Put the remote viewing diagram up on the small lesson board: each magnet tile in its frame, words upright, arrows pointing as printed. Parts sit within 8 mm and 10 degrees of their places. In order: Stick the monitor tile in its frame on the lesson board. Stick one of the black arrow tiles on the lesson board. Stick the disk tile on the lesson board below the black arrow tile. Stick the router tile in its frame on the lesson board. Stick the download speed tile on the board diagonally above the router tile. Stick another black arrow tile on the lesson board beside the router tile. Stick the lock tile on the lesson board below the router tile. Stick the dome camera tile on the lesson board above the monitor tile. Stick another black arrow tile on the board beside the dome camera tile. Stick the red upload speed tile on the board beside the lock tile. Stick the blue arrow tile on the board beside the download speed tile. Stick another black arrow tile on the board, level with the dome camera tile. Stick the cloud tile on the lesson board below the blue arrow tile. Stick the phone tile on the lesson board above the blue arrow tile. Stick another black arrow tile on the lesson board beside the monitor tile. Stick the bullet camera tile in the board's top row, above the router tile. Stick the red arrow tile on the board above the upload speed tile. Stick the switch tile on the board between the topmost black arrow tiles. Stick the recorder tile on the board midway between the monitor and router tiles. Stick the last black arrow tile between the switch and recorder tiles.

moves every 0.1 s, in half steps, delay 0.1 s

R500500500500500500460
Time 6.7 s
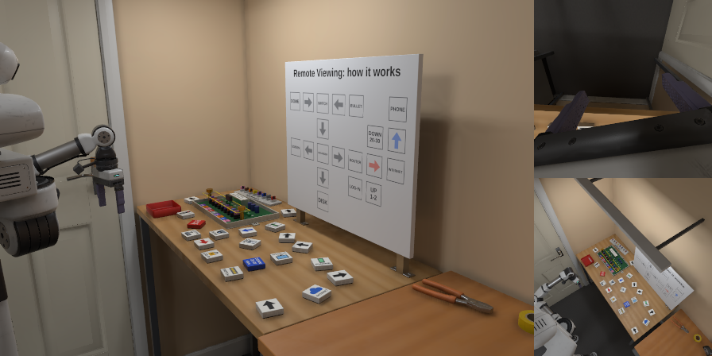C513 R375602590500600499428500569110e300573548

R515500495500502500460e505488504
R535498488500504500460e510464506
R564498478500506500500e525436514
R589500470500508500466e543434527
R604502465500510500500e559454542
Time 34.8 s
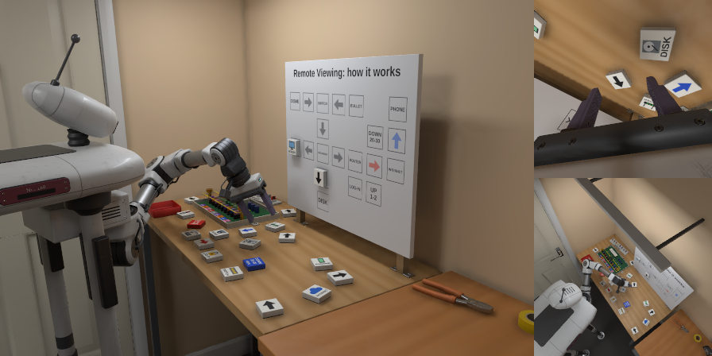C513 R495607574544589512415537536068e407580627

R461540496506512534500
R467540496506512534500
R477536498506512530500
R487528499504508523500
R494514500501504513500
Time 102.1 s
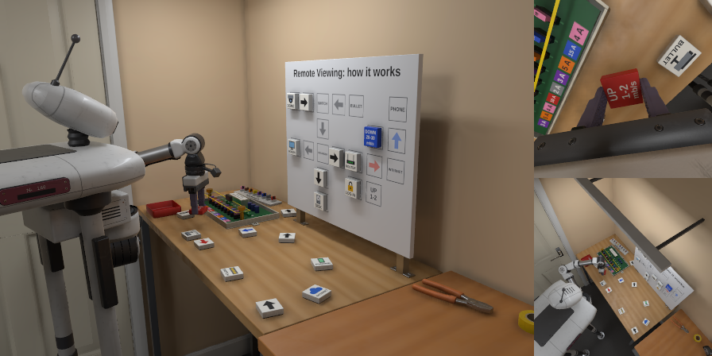C513 R439612618500600500476501403049e352582619

R567442442505504493490
R575450439508510484500
R579458438513514477500
R583464440517518472500e559496519
R586470439520518471500e568506524
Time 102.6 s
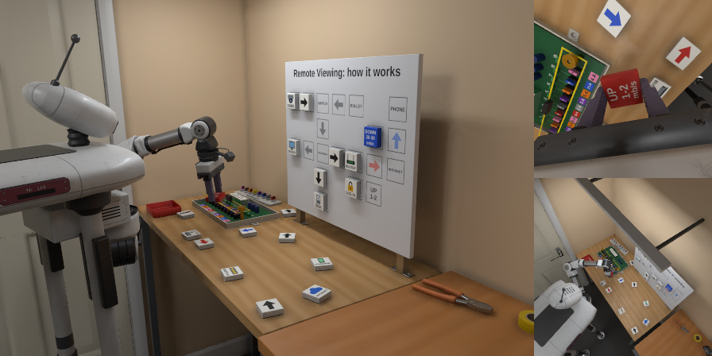C513 R456599605510599506470509405049e367569619

R586472437520518471500e579510524
R586474437522518472500e580500514
R586476437524518471500e587502512
R586480437523518473500e598506508
R589482436523516473500e604506502
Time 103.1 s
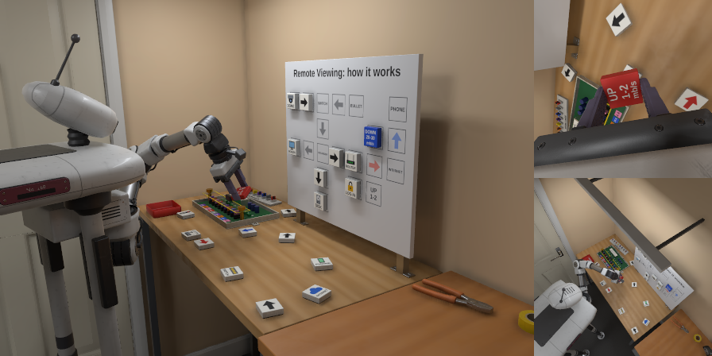C513 R481591586539589523460539417049e388570623

R588482438525516473500e608506492
R587482435527516474500e599496482
R586486437527514474500e598496473
R588486438529512475500e602502469
R588486438529512475500e602506464
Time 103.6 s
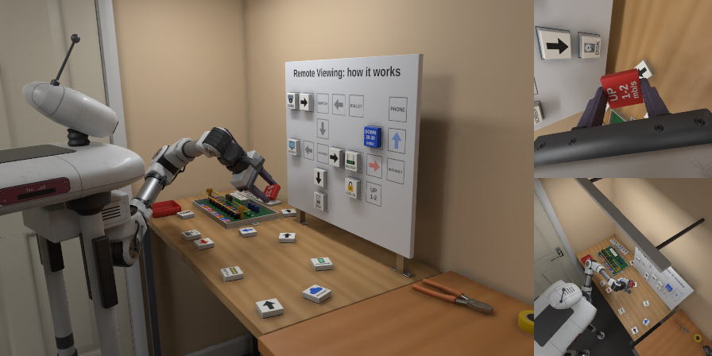C513 R504587569562570535462566435049e415570620

R588486438530512477500e601510460
R588488438530512477500e590504451
R590490438530510477500e587510448
R589488440533508476500e585518445
R589490440533508476500e580518443
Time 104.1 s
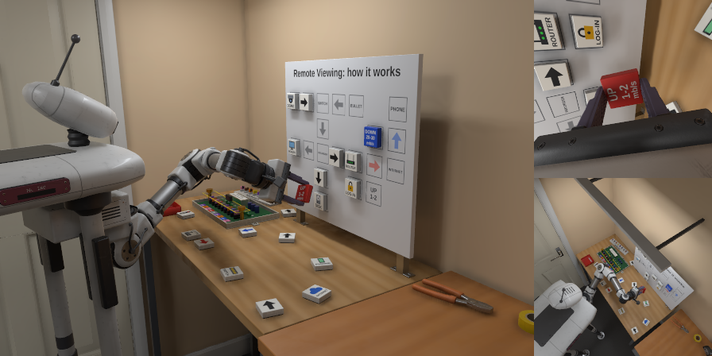C513 R528583552578545544473587459049e441572608

R589492442532506478500e565504437
R590492445532506478500e561508436
R591494447534504479500e561518436
R593496454534502479500e555516435
R581496469529502481500
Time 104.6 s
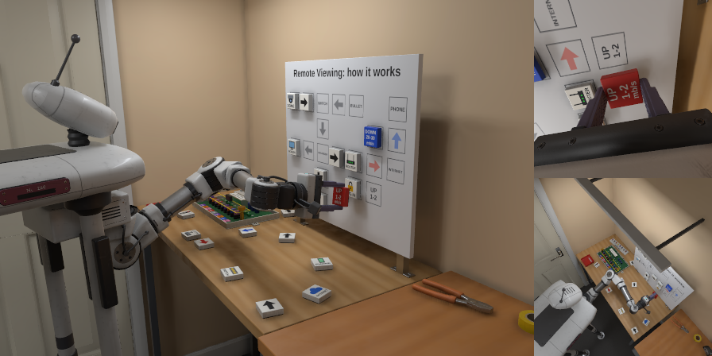C513 R552582536586514548490599488049e459575591

R563496486523502485500
R547498507
R536500518
R521500517
hold
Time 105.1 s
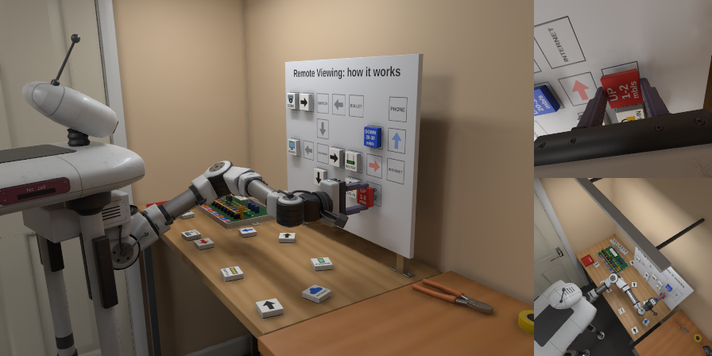C513 R565581535587500548499600501049e465577582

hold
hold
R503496503500498500510
R508490507500496500509
R512492509
R513496509
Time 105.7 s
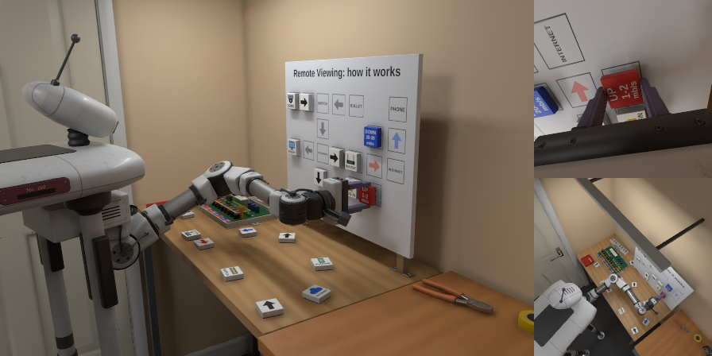C513 R567580536587500550499600501049e466577582

R512500507
R509500505
R506500502
R503502503
R502506501
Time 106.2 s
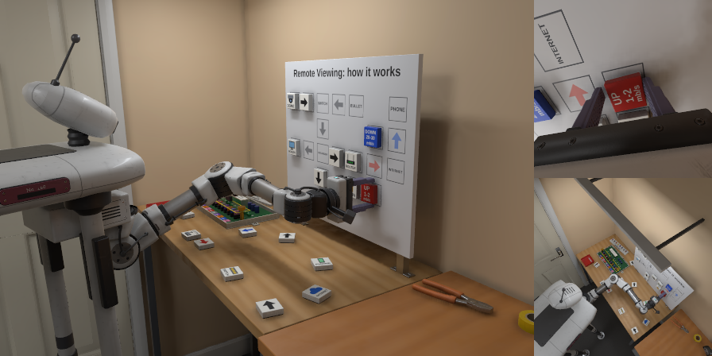C513 R569579537587500550499600501058e466577582

R502508501
hold
hold
hold
R493500506496500499500
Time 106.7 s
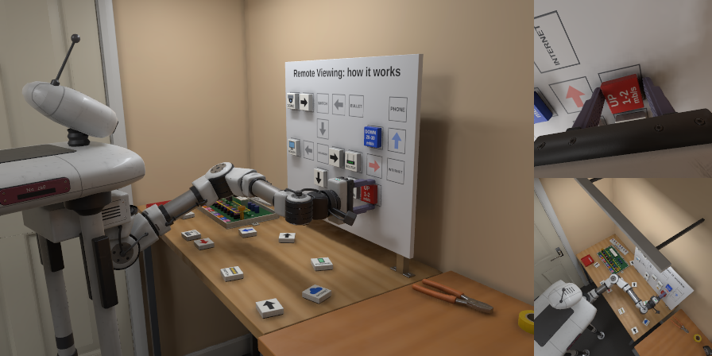C513 R570581538587500550499600501058e466578582

R488500510493500497460
R490498509494500498460
R497498503498500499460
hold
R500502500500500500490
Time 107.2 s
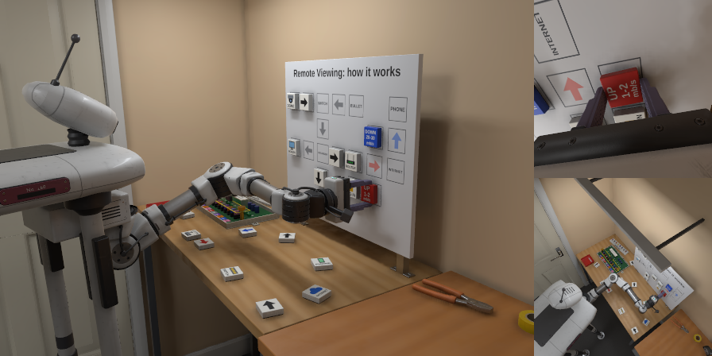C513 R568580539587501550501600498050e465578584

R500500500500500500490
R500500500500500500490
hold
hold
hold
R500500500500498500500
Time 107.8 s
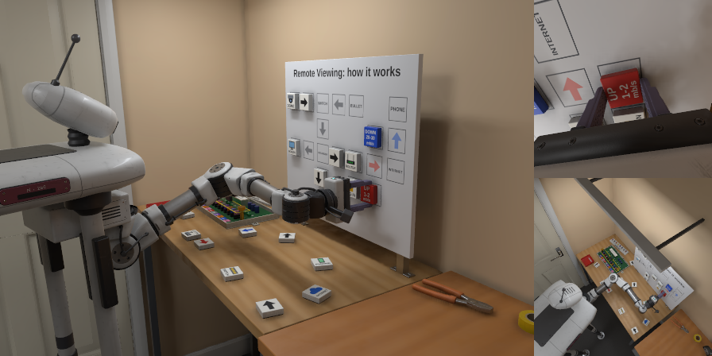C513 R568580539587501550501600497050e465578584

R498500499500494500500
R497502497500492500500
R495500496500488500500
R492500493500488500500
R489498489500492500500
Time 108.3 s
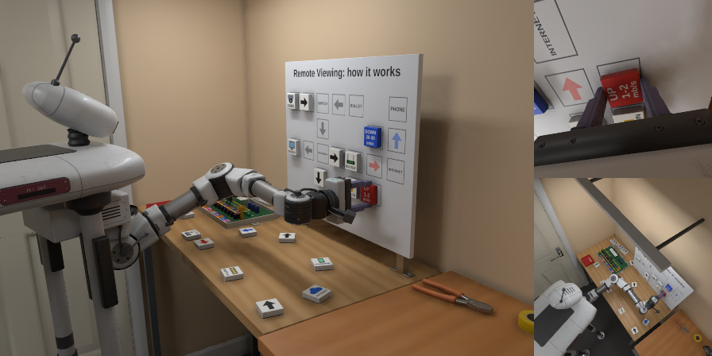C513 R568581539584501555501600498050e467578581

R482498486
R473498481500506500500
R466496476500512500500
R475498486500512500500
R482500491500510500500
